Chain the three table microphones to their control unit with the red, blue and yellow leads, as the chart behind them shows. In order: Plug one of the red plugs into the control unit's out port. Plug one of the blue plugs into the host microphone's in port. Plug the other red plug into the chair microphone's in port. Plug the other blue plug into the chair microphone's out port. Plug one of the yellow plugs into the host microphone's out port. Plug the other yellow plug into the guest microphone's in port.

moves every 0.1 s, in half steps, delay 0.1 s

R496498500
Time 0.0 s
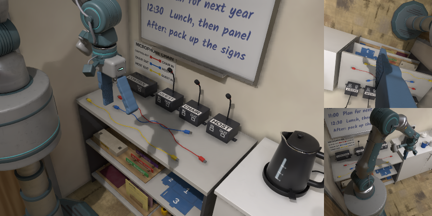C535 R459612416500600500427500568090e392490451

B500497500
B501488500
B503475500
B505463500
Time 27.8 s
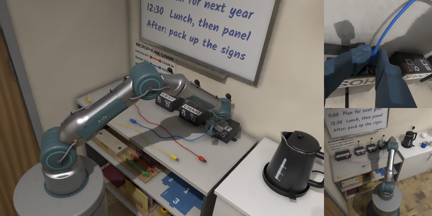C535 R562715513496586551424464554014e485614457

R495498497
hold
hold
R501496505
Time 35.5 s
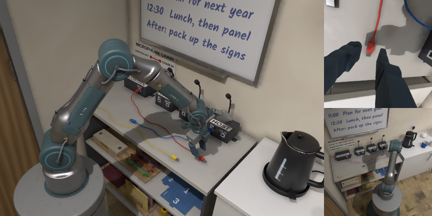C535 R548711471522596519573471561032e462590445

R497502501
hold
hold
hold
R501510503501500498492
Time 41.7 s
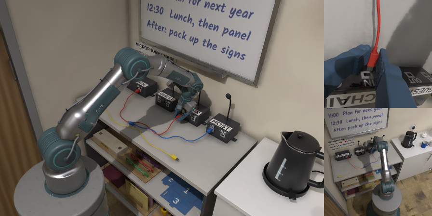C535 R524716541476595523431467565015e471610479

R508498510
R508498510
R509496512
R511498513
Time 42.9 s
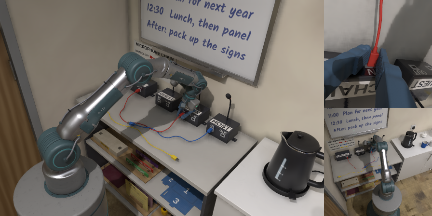C535 R528716545476594523432467565015e473615481

R497498498
hold
hold
R497498498500498500517
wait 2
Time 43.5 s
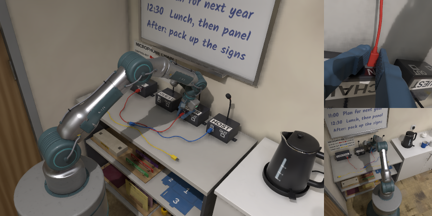C535 R528716545476594523431467564023e473614481

hold
hold
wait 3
R495482497
R487466494
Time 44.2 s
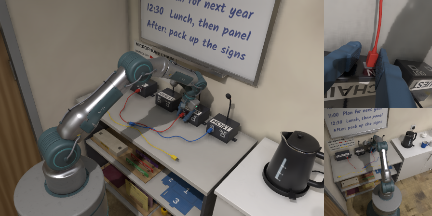C535 R528716545476594523431467564032e473614481

R463448492501490498500
R440446487501478498500
R429460485501460498500
R431482486501444498500
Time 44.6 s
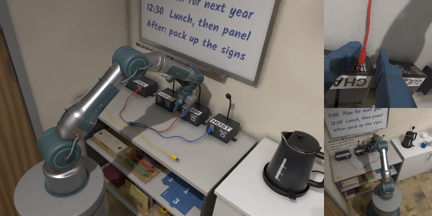C535 R517705542474595520421467552032e465605478

R435496488502434497500
R435498488504434498500
R436498487503434499500
R437498488503434499500
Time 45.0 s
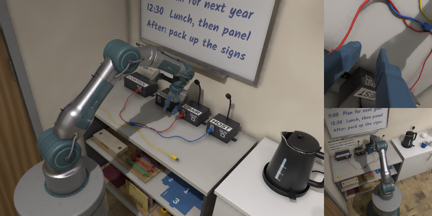C535 R505705540470595510406469514032e459601480

R437500488503436499500
R436500487503436502500
R437498488503436502500
R440500487503436502500
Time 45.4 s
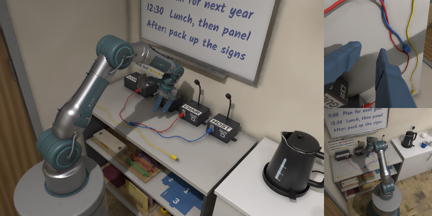C535 R492706538469595497411469467032e453598482

R437500488503434502500
R437500488503434502500
R440500487503436502500
R443504486503440502500
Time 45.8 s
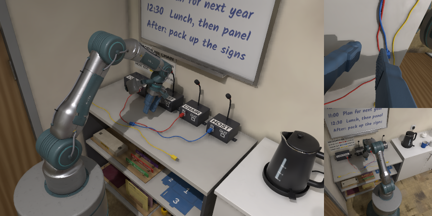C535 R479706536472595486437471428032e445594483

R444512485502448504500
R448520485501460503500
R465522488499478502500
R481520489500492500500
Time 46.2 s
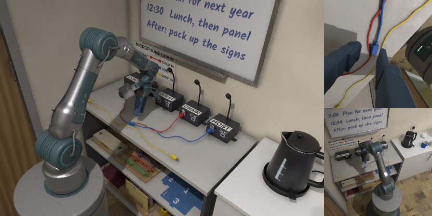C535 R468710533477595478466471410032e440593484

R492512493
hold
hold
hold
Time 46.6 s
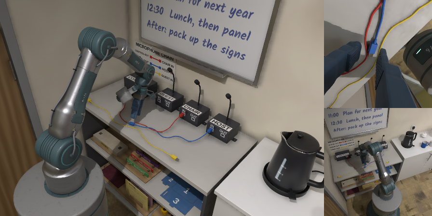C535 R467712532477595478468471410032e440593485

hold
hold
R501498498
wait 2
R499498497
hold
R499500497500498500491
R497510493
R495522490
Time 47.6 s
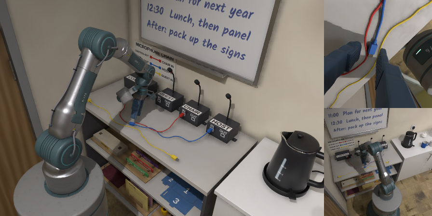C535 R467713532477595477468471410028e440593485

R491532488
R490538485501498503500
R491536488
R495528490500500500500
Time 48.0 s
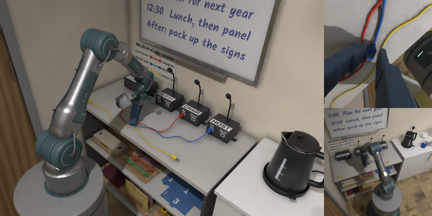C535 R465721529476594477470471409023e442595487

R496518495
R498510496
R496510495
hold
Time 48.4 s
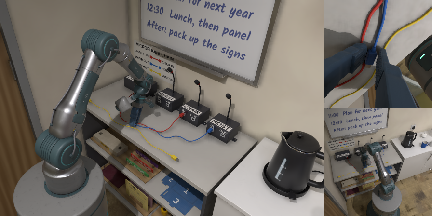C535 R465723529478595479469472409022e442596487

hold
R497508493496500502478
hold
hold
hold
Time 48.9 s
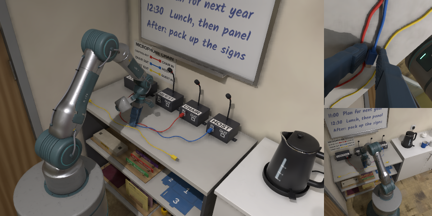C535 R465724529477595478469472409015e442596488

hold
hold
R498502496
R500490496
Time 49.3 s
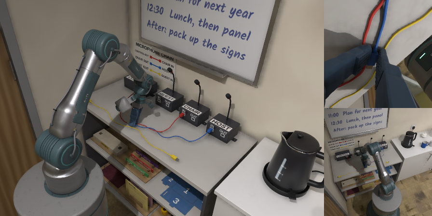C535 R465724529477595477469471410014e442596488

R507474497
R520450498500510500500
R531434495500524500500
R545444492500540500500
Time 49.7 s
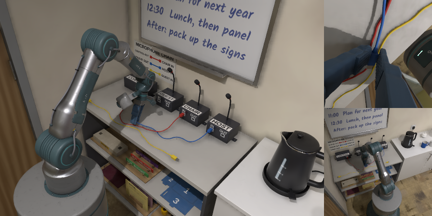C535 R468715529475595479462470412014e442593484

R556462489500552500500
R563480489499558502500
R563486489499560502500
R563492489500560500500
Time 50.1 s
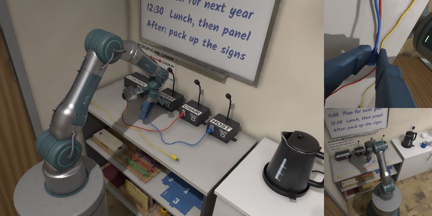C535 R481710527467594490430469436014e449593478

R564494487501560498500
R566496488500560500500
R565498490500560500500
R565500490500560500500
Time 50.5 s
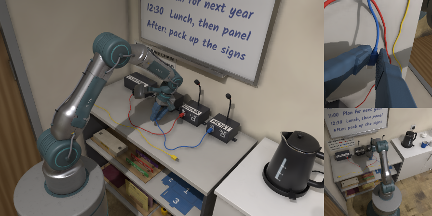C535 R495709524466594505409469473014e456595473

R566500488500562500500
R567502489501562498500
R565504490499560497500
R565506490498560499500
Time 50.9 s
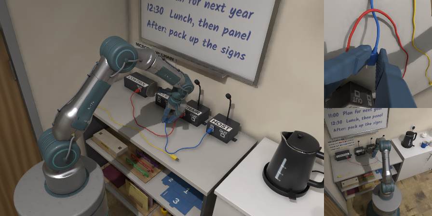C535 R510710522472594519407468516014e461596468

R567508494500560500500
R569510498501558498500
R569512506501554498500
R564516518501540498500
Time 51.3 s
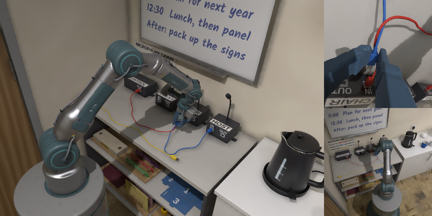C535 R525713521481594529422468554014e467599466

R558518528501524498500
R542512528499512497500
R523506521
R507500511
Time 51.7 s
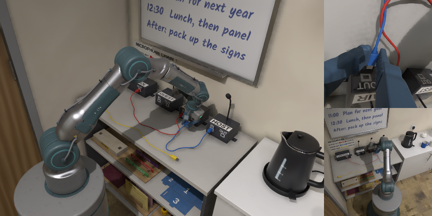C535 R534716527486594531429468563014e472605469

hold
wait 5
R496496500
hold
hold
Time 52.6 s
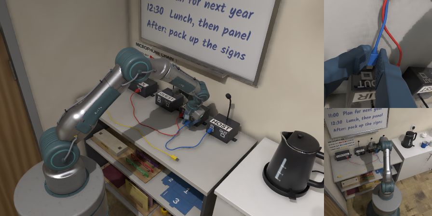C535 R535716527486594531429469563014e472606469

R497498501
hold
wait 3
R504496505503500499500
R510494511503502499500
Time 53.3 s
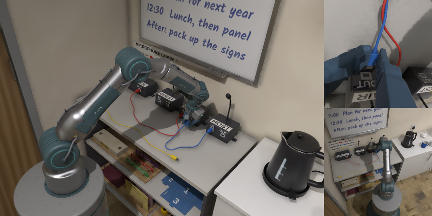C535 R535716528486594532429468563014e472606469

R512494514502502501500
R510494515502502501500
R509496512
R507496511
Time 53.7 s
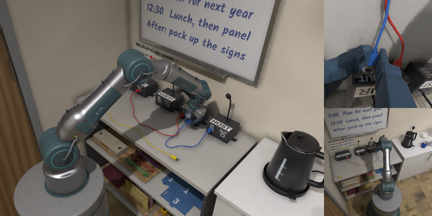C535 R538715531486593533430467563014e474608470

R509498512
R511496513
R513498517
R513498517
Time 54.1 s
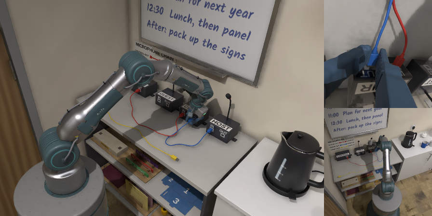C535 R540715532485593532430467563014e476611472

R512498514
hold
hold
R502498504
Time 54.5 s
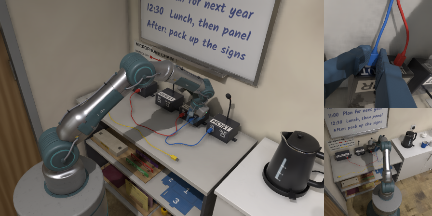C535 R540715533485593532430467564014e476612472

R498498499
R497498498
hold
hold
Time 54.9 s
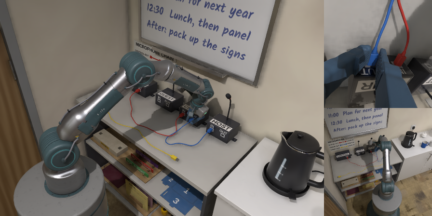C535 R540715533486593533430467563014e476611472

R496498500500500500518
hold
hold
R498496499
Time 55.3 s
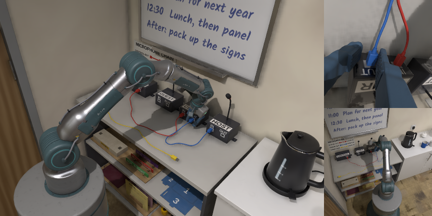C535 R540715533486593533430467563032e476611472

hold
hold
R494484499
R484468495
R471450478498506499500
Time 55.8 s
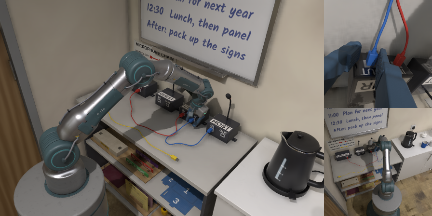C535 R539713533486593533430467563032e474609471

R460442457498516499500
R459456440501534498500
R465480430500550500500
R470496426498556499500
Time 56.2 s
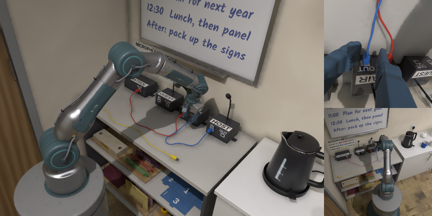C535 R532705523493593535442467575032e463595462

R474500428498558499500
R472500427497560501500
R472500427496560500500
R472498427496558500500
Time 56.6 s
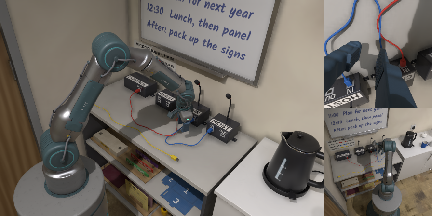C535 R526705508508594534481468593032e452585454

R472498427497558498500
R473500425498560499500
R470500426497560501500
R471502424497558501500
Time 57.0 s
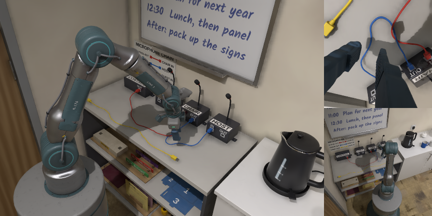C535 R520706492522594526523469592032e441580448

R472504427496556500500
R478514433497546501500
R483522443497532501500
R491526464497518501500
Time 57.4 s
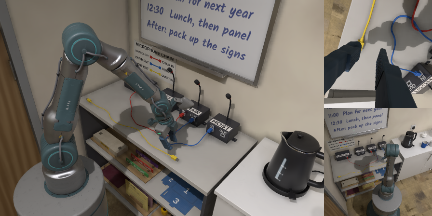C535 R515708477529594516555470578032e437577444

R498522485
R500514496
hold
hold
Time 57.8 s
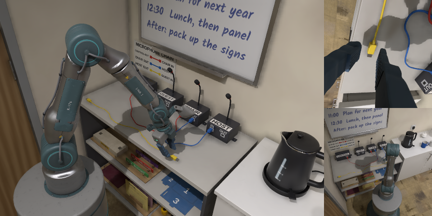C535 R515712474529595514559471575032e439578445

hold
R501510503500500500491
R507524504
R510536506500498500500
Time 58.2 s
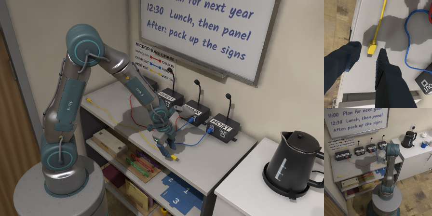C535 R515714474529595514559471575027e442579446

R510538506
R507534504
R505528503
R502518501
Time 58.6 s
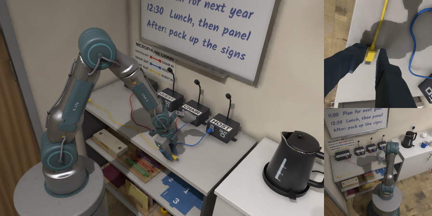C535 R518723475529595514558471576023e449583449

R500510500
hold
hold
R500502500500500500478
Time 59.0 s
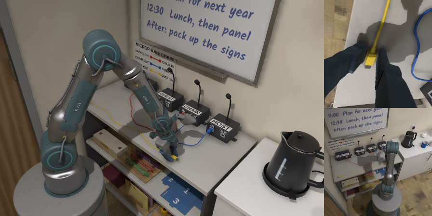C535 R518724475529595514559471576022e450584449

hold
hold
hold
hold
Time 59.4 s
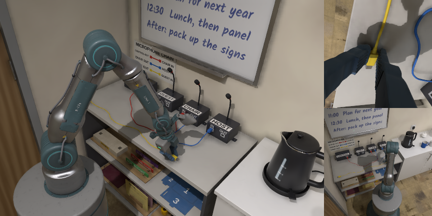C535 R518724475529595514559471576015e451584449

R497500501
R497498501
R497488501
R499472502500496500500
R508448502501486498500
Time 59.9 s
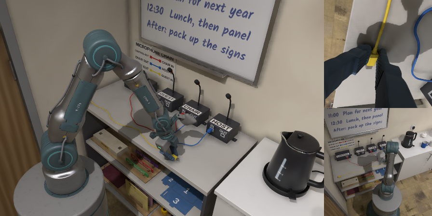C535 R518723475529595514558471576015e449583449

R520434505501474498500
R535442512500460500500
R551460517500448500500
R559476519502442501500
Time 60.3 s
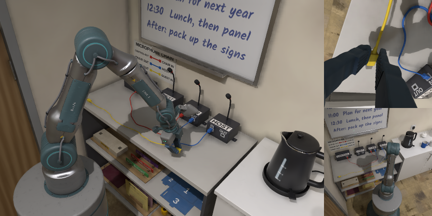C535 R524711477525595520539471588015e447582445

R561486518503440499500
R561492518503440499500
R561496518503440499500
R561498518503442499500
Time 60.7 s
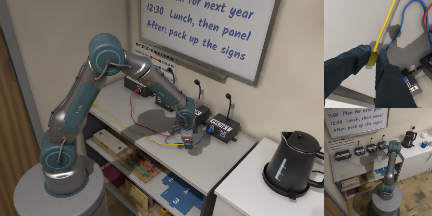C535 R538709481514594530497470595015e460588446

R560502517503442499500
R559506519500440500500
R559510519500440500500
R557514523502442501500
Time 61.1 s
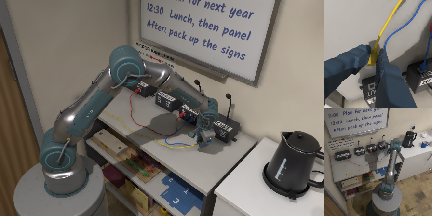C535 R553710486497594533452470582015e475601448

R554516526503448499500
R552516534501462498500
R544516539501476498500
R532512531
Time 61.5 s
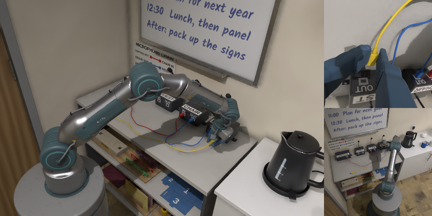C535 R563714491487594532431469565015e488616453

R520506521501498498500
hold
R501496503
R498496499500500500500
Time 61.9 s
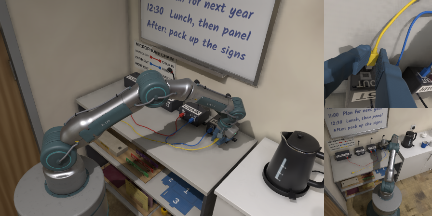C535 R567715495487594532429469563015e490620454

hold
R497498501
hold
hold
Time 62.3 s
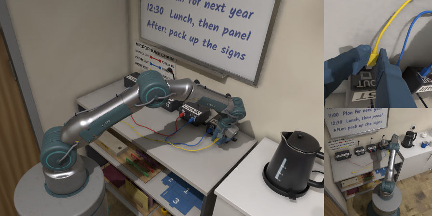C535 R567715495486594532429469563015e490620454

R503496507502500501500
R509496512504498505500
R512498514506498506500
R512498514504498505500
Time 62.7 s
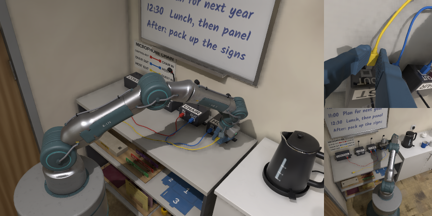C535 R569715497484593534429465561015e493625455

R509496512
R507496511
R507496511
R510496515
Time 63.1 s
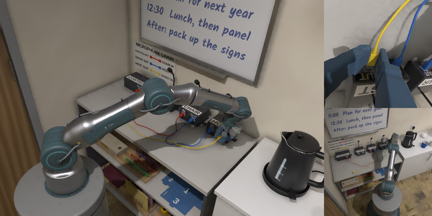C535 R572715499482592534429464561015e495629456

R513496517
R513498517
hold
hold
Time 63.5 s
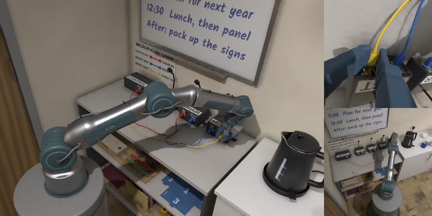C535 R574715501482592534430464561014e496634457

R504498509
R503498507
R498498503
R496498500
R494498499
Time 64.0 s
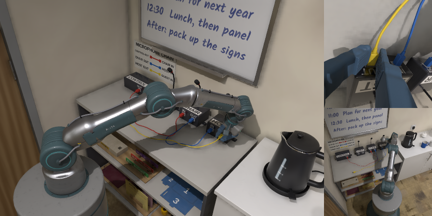C535 R574715501482592534430464561014e496632457

hold
hold
R496498500500500500518
hold
